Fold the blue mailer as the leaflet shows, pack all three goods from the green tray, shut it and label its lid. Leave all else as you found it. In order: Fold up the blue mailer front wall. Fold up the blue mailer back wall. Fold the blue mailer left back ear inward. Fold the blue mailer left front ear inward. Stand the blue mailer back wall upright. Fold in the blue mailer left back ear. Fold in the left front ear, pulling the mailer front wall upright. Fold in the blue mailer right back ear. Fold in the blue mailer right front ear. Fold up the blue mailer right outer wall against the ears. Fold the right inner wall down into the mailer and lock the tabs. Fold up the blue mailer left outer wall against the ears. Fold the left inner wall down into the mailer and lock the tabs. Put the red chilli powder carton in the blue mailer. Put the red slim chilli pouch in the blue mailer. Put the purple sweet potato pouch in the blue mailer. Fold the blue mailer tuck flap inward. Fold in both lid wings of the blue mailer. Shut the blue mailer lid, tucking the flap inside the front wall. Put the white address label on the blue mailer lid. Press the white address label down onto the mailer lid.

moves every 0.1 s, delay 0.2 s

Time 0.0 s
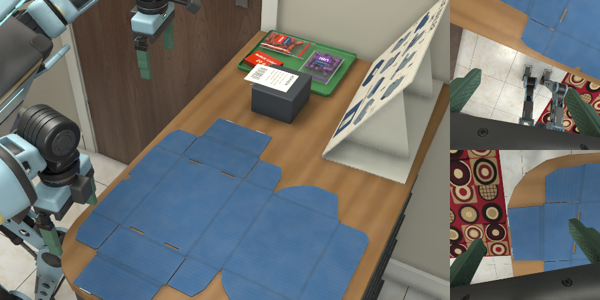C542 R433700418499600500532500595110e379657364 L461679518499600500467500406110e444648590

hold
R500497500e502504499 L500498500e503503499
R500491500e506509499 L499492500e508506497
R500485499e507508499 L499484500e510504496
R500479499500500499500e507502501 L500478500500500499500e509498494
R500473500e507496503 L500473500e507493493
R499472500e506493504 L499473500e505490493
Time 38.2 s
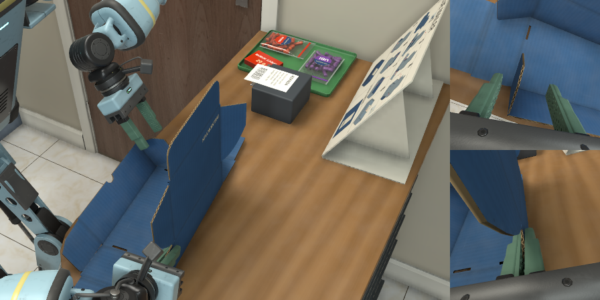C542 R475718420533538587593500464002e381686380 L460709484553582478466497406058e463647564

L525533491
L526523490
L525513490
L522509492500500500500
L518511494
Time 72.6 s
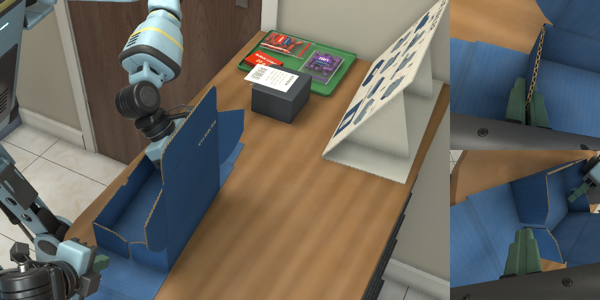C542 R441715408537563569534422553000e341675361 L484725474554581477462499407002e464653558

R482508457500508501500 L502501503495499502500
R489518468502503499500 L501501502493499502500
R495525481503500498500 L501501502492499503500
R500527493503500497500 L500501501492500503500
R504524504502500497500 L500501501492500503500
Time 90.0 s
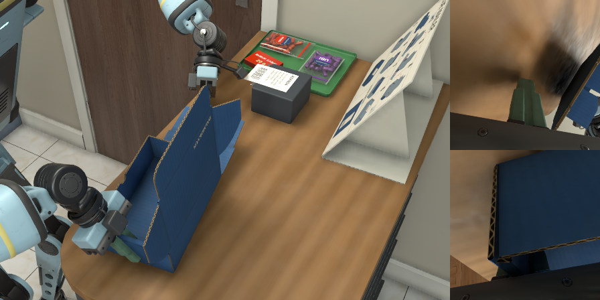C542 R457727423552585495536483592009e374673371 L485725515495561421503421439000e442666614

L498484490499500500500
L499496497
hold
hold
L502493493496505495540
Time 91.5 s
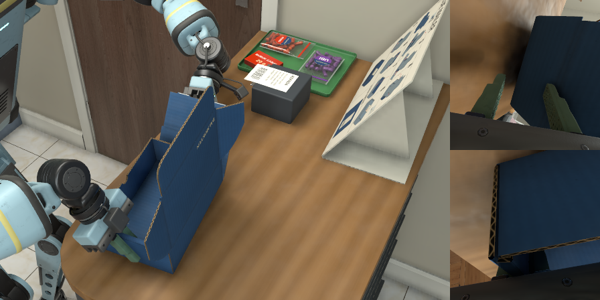C542 R457727423549586489537491592009e377673373 L481713490479543412489410459051e449676601

R500504501493499502500 L500498488510507498500
R500503500 L498496485510506497500
L496496482509506496500
R499502499497500501500 L493497480509504492500
L492497480510500488500
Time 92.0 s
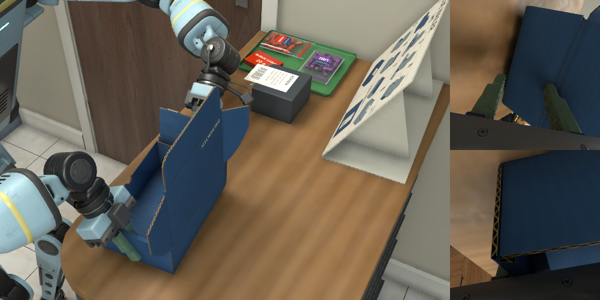C542 R457727424548586483537497593010e380673374 L480712483471558424479419445051e456670590

L487498476511499485500
L484499473513499483500e512468475
R503502511498499501500 L484502474516498481500
L484505477518497479500
R506503517498498501490 L486507477518496478500
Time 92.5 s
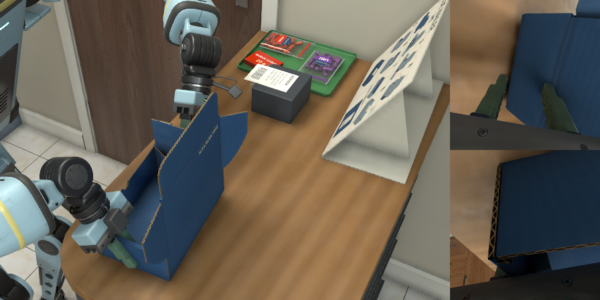C542 R456727419547586482538499592012e377672372 L479711478495582442462445426044e460655583

R506503519499498500494 L487509477517496478500
R501501501501500499500 L501499499495502505500
hold
R503501505 L501501499493503506493
R502501502500499500500
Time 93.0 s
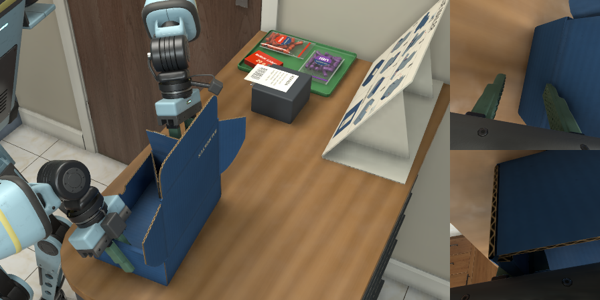C542 R455727418546587481539499592009e377672372 L479712479509588454461461417050e461648578

L497500497499502500500
R500500501
hold
hold
hold
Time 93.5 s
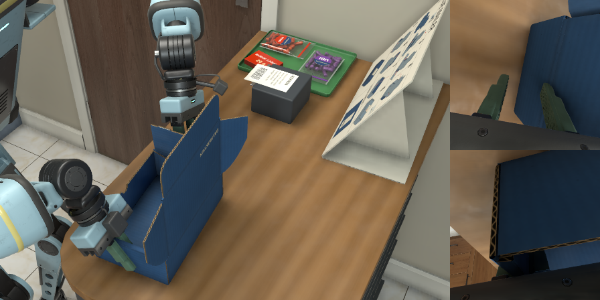C542 R456727418546587481539499592009e377672372 L479712478508588453460460417043e461648578

hold
R501503502500499500495 L500501499494505504500
R501506502 L501500499489509508500
L502500500487511509500
L503499500486511509500
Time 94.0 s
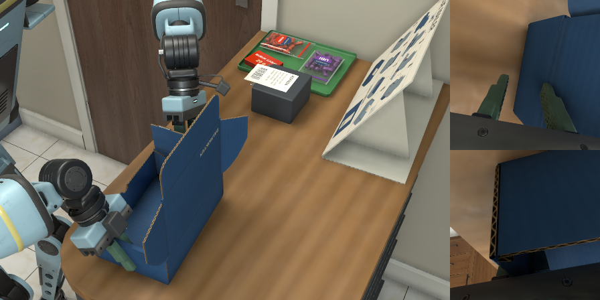C542 R456727418547586481539499592009e377672372 L479711478501584446458451423043e461651581

L502498499486508509500
L500497497487505509500
L498498496487503510500
L499497495487503510500
L499498495487502510500
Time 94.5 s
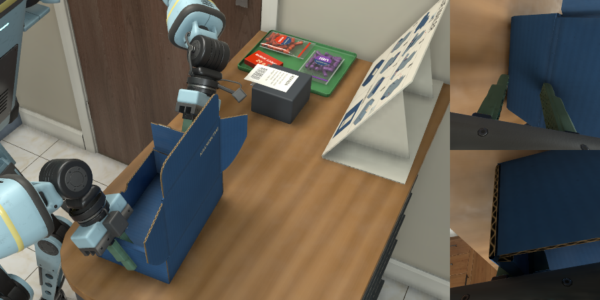C542 R456727418547586482539498592009e377672372 L480710477479566428460427444043e459664586

L498498494488502510500
L497498493488502509500
L497498493489501509500e494527496
L498499495493500506500e495520496
hold
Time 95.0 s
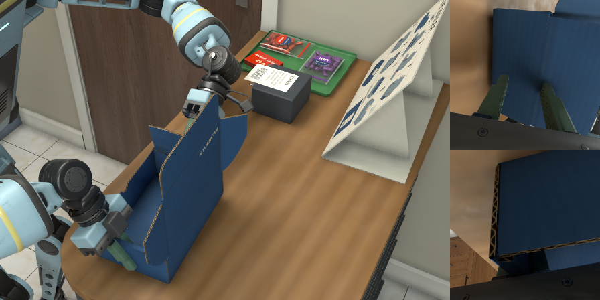C542 R456727418547586482539498592009e377672372 L479709475466544417473411464043e456677585

hold
hold
L504506508501500502500e497508502
L509512518502501503500e494512504
L511515523502500504500e492516505
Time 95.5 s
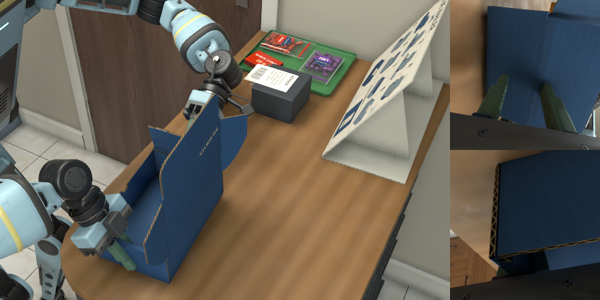C542 R456727418547586482539498592009e377672372 L480709476465541415476409466043e455681585

L510513520500500504500e491520503
L508511515501500504500e493515501
L506505510502500503500
L504501505501500502500
hold
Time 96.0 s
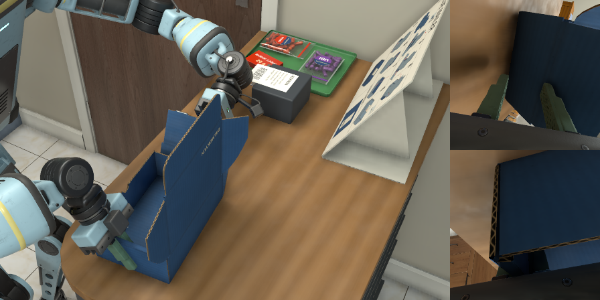C542 R456727418546586481539500592009e378672372 L484715486462540416482408465043e451688587

L500500500
hold
L501500500500500500518
L503499505
L505497508
L503495505
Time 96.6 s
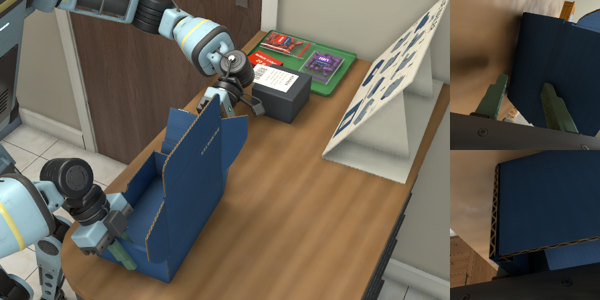C542 R456727418547586481539499592009e378672372 L485715486462539416483408465060e451687587

L499494498
L495491487
L492490479
L489491476499500498500
L489494477499500496500
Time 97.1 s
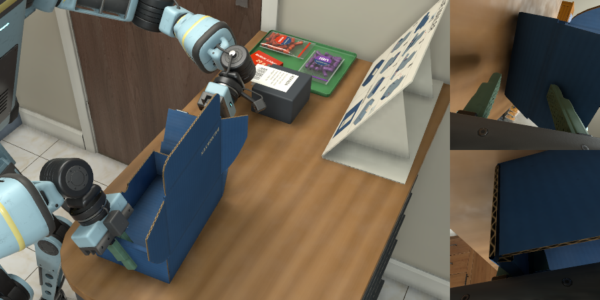C542 R456727418547586481539499592009e378672372 L484711485462539416483408465061e452686586

L488496477499500495500
L489498478500500495500
L490501480502500495500
L491502482503500494500
L493502487502500496500
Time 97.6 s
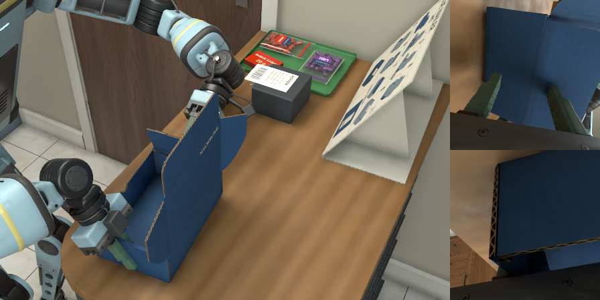C542 R456727418547586482538498592009e377672372 L478709473465542416476410465061e453686582

hold
hold
L496505495511499493494
L495508494521496486500
L494508492523495481500
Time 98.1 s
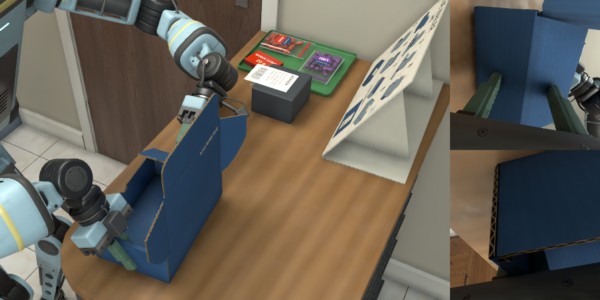C542 R456727418547586481538499592009e377672372 L477710470469548418471413460061e455683581

L494508492523495479500
L496507492522494479500
L497507492520493479500e510471470
L498507493516494482500
L499507494511495486500
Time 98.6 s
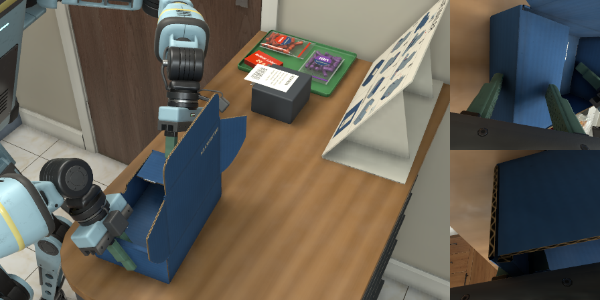C542 R456727418546586481538500592009e377672372 L475713467502584447452454425057e462665571

L499508495509495489500
L499509495509495488500
L500514495511494485500
L500518496511492484500
L499515496506495490500
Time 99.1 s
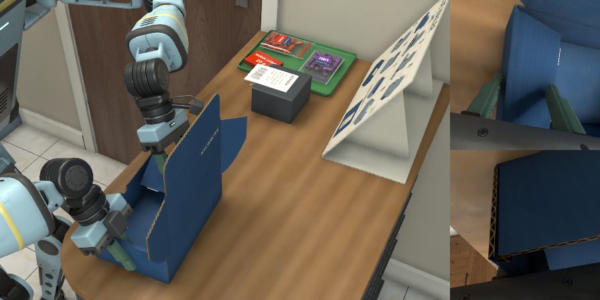C542 R456727418546586480538501592009e378672372 L475717466536589472454491411057e463660558

hold
L499506497500501501500
hold
hold
L505511506499501502490
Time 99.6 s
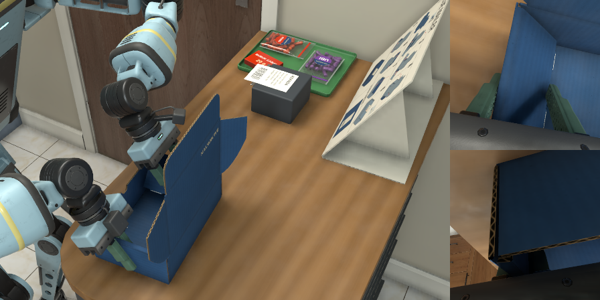C542 R456727418546586480538501592009e378672372 L475720466546586480459501409058e463660552

L511515514500501502490
L510513512500501501460
L505504505500500500460
L502499502
L502499502501500500490
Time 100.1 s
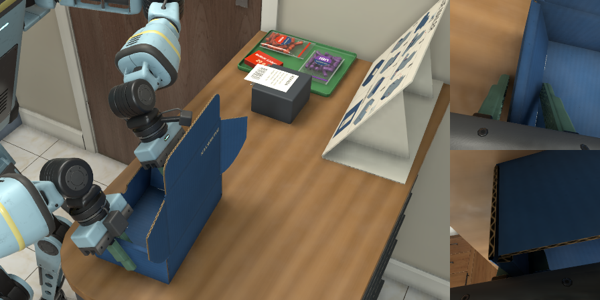C542 R456727418546586480539500592009e378672373 L478724470545587478458499409029e463662557

R500506500 L502501501501500499490
L501502500501500499490
L501501500502500499490
L501501500502500499490
L501501499502501499490
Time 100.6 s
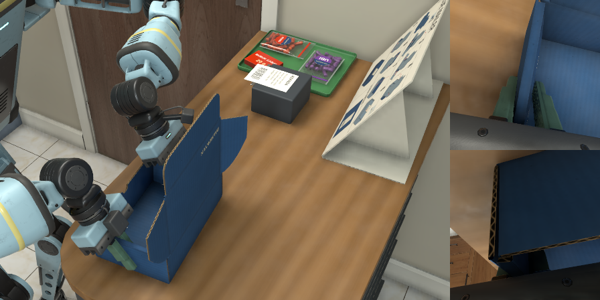C542 R456727418546586481539500592009e378672372 L478723470544587478459498409020e463662558

L501502499501501499491
L500502499501500499491
L500501499501500499491
L500501498501501499492
L499501497501501499493
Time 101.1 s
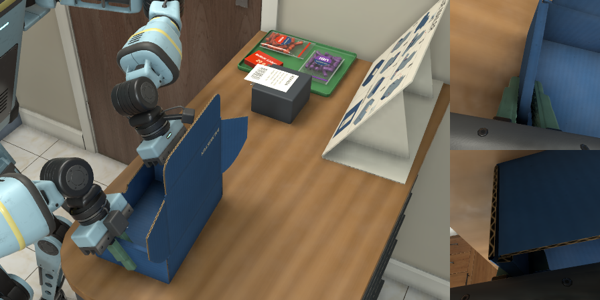C542 R456727418546586480539500592009e378672372 L478723471545587479459499409014e463662558

R500500500500500500500 L500500499500500500494
L500500498499500500495
L500500498500500500495
R501501501
hold
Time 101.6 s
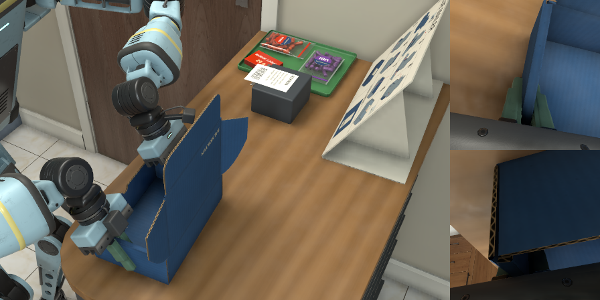C542 R456727418546586480539501592009e378672372 L479723471545587479459499409009e463662558

L499499499
L500498498500500500500
L500497498
L500496498
L499496498499499500500
hold
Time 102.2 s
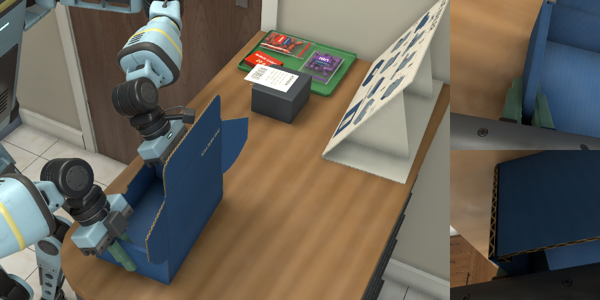C542 R456727418546586480539500592009e378672372 L479723471545587480459500409008e463661557

hold
L500500498498500500509
L500501498
L499502499
L499504499
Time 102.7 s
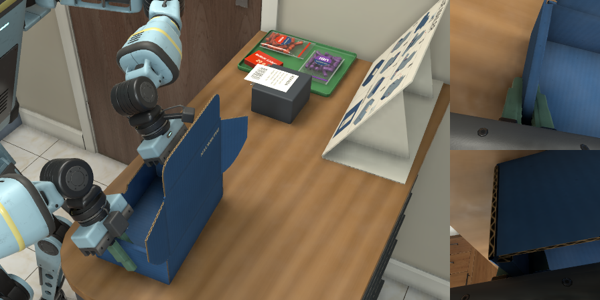C542 R456727418546586480539500592009e378672372 L479723471546587480460500409009e463662557

L499507499
L499509498
L499511499500500501500
L499511499
L499509499
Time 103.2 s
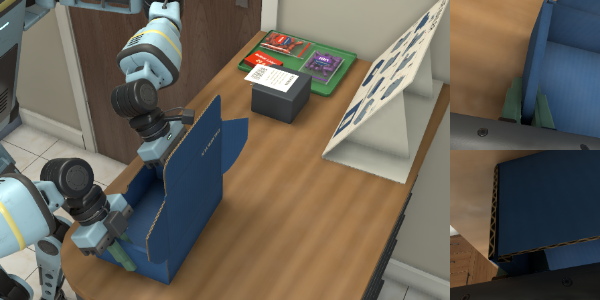C542 R456727418546586480539501592009e378672373 L479725471546586479459500409009e463663557

L499509499
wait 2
L500507499499500500505
R501500501 L500504499
R501497502 L500501499
R502494502 L501496500
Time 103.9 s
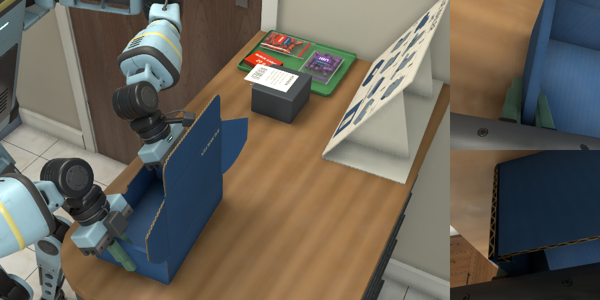C542 R456727418546586480539501592009e378672372 L479725471545587479459499409009e463663557

R506491506501499500500 L504492504500499500500
R509489511501498500500 L506490509500498500500
R513491515501498500500 L509492513
R515493517501498499500 L511494516500498499500
R516495517501497499500 L511495516500497499500
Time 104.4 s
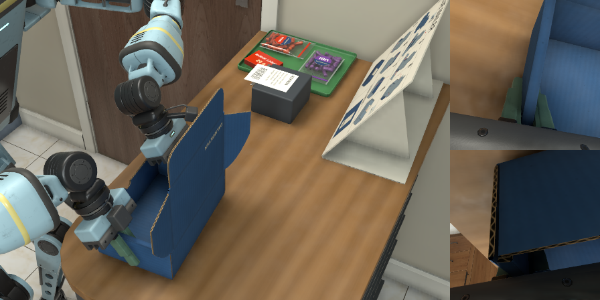C542 R459724420546587480538501593009e382670375 L481722474545587480461499408009e463661562

R516495516501497500500 L511496515500497500500
R512496513 L509497512
R508497510 L506498508
R504498505 L502499503500499499500
R502498502501499500500 L500499500
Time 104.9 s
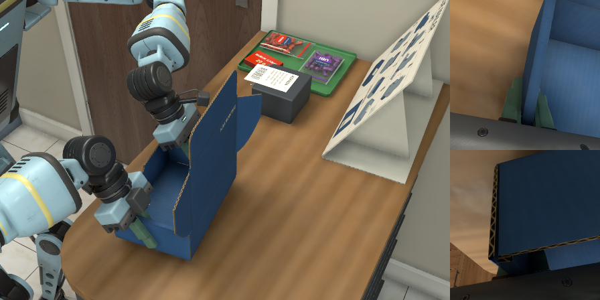C542 R466721428547586481535502594009e389670380 L487720482546587481464499407009e463660569

hold
hold
R500500502
B503505496
B508513490
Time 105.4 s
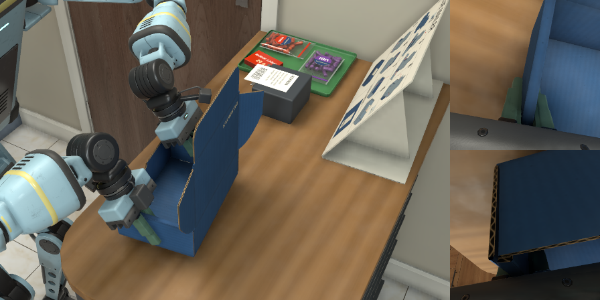C542 R467721428547586482534502594009e389670381 L487720483546587482464499407009e463660569

B513521484
R503500504501500500500 B517526481
L502501500 B518527480
B517525481
B513520484
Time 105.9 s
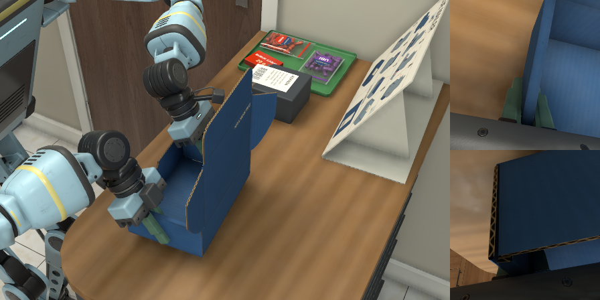C542 R473721429546586479540502592009e393670386 L496720483545587479459499409009e477660570

R499499501 B508513490
hold
hold
hold
hold
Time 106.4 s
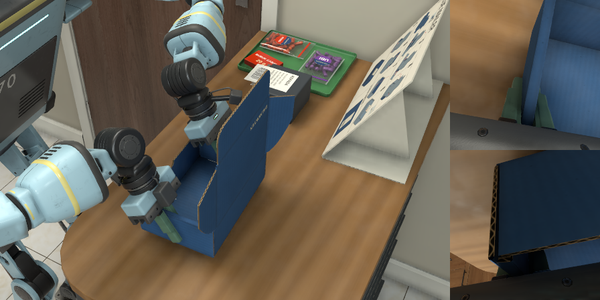C542 R476721429545586477543501590009e395670389 L501720482544587477456499410009e485660570

hold
hold
hold
hold
R499503501 L499504498
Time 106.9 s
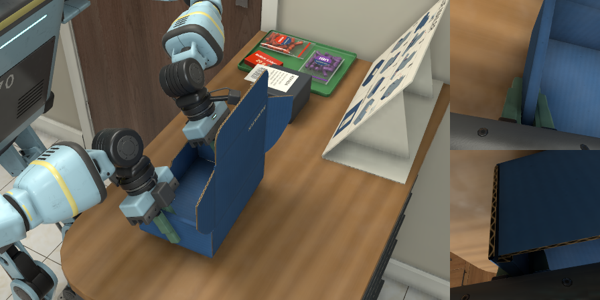C542 R476721429545586477543501590009e395670389 L501720482544587478456499410009e485660570

R499507501502500500500 L499508498
R498510501 L499512498
R498511500 L499513497
R498508501 L499510498
R499504502 L500506499
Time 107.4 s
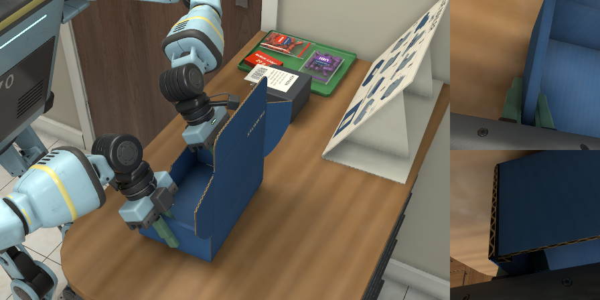C542 R475726429545586477543501590009e394672389 L501724481544587477456499410009e485662569

R500501502
hold
hold
R500499502502499500531 L500501499500499499540
L500501499500499499540
L500501499500499499540
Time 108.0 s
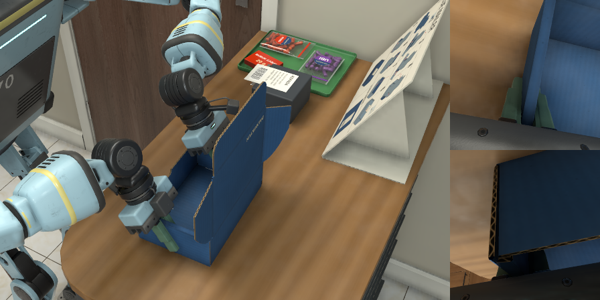C542 R475727429545586478543501590011e394673389 L501725481544587478456499410009e485663568

L501501500500499499540
L501501500500499499540
L500501500500499499540
L500501500500500500540
L500502500500500500537
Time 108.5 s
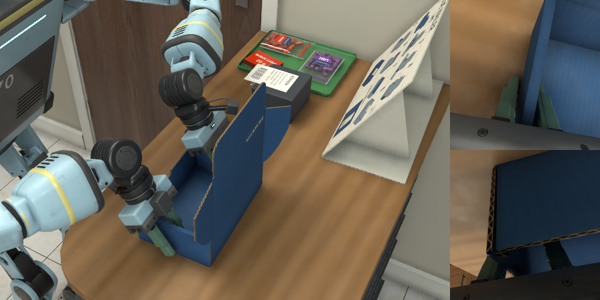C542 R475726429545587479542500591040e393672388 L501725481545587478456500410033e485662568

hold
hold
hold
hold
R496494501 L497495501
R491483504 L492483504
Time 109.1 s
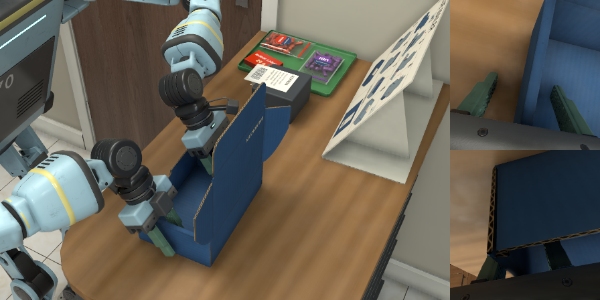C542 R475727429545587479542500591040e393672388 L501725481545587478456500410070e485662568

R486471507501501500500 L487469507
R481462508 L483458510
R481462504506504501500 L486461515499495502500
R487468495514509502500 L494471523497486504500
R493475487520513504500 L504484531494478507500
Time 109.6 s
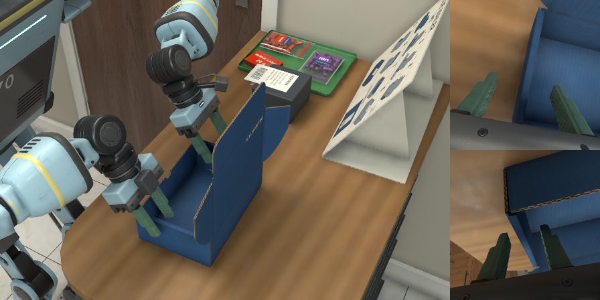C542 R467711432544588482545496589040e390666385 L494709486545587479459499409070e485654573

R496479482524516504500 L513494538492471510500
R497480481525516504500 L517500542492467512500
R498479481525516504500 L518501543492465512500e492501535
R498478481525517504500 L518501543491465512500
R498478481525517504500 L517501542491466512500
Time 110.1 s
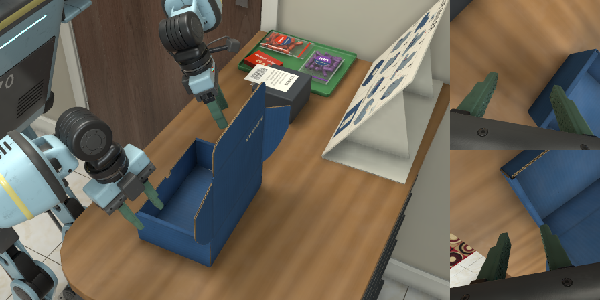C542 R465698423536593510570466563040e379664379 L500705506536592489514482403070e482654590

R499478481525516504500 L517502543492466512500
R500477481525516504500 L517501542492466511500
R502476482525516505500 L517500542492465510500
R506474486525515506500 L518499542494465509500
R513471490526514508500 L518499543496464508500
